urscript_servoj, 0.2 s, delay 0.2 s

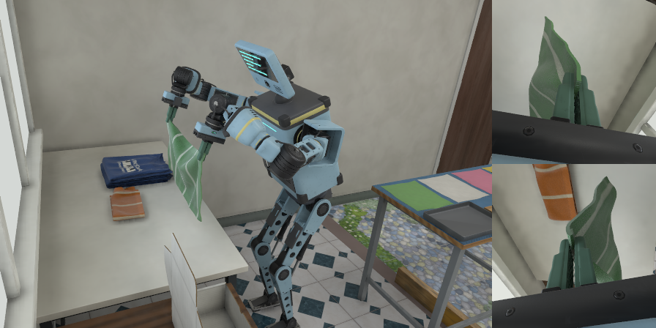R joints 123 37 -73 93 87 -100 -33, 551 -185 1206, 34 7 -94, -94 3 -34, 4. L joints 116 42 -64 97 81 -107 -37, 545 240 1197, 35 0 -94, 93 3 35, 3. Torso joints 460. Base. Camera 986 1505 1769, -40 -82 -40, -91 42 6
servoj([2.1487, 0.6417, -1.2750, 1.6293, 1.5252, -1.7449, -0.5682]) # right
rq_move(245) # right
servoj([2.0206, 0.7272, -1.1154, 1.6975, 1.4069, -1.8691, -0.6423]) # left
rq_move(248) # left
set_torso([0.460])
set_base([0.000, 0.000, 0.0000])

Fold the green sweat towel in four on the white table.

servoj([2.1465, 0.6434, -1.2759, 1.6337, 1.5236, -1.7449, -0.5853]) # right
rq_move(255) # right
servoj([2.0325, 0.7244, -1.1223, 1.6886, 1.4162, -1.8779, -0.6552]) # left
rq_move(255) # left
set_base([0.000, 0.000, -0.0001])
